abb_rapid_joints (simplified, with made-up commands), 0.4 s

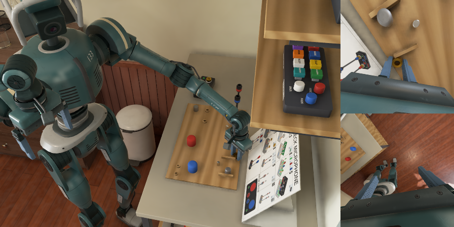R joints -8 131 42 110 -41 98 -138, 320 -265 533, 0 0 -100, 0 -100 0, 110. L joints 52 28 -53 43 -124 77 80, 567 335 20, 0 0 -100, -95 31 0, 27. Torso joints 497. Base. Camera 931 -518 1152, -46 55 -69, 80 59 -6
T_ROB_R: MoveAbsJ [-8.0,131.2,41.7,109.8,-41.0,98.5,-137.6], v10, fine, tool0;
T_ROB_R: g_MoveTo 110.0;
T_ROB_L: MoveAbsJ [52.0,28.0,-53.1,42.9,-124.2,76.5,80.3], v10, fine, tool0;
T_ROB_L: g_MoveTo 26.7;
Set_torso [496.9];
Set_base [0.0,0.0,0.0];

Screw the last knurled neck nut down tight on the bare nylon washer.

T_ROB_R: MoveAbsJ [-7.8,131.1,41.8,109.8,-40.9,98.6,-137.5], v10, fine, tool0;
T_ROB_L: MoveAbsJ [51.5,30.7,-52.9,48.6,-123.9,79.0,83.1], v60, fine, tool0;
T_ROB_L: g_MoveTo 13.9;
Set_base [0.1,0.0,0.0];
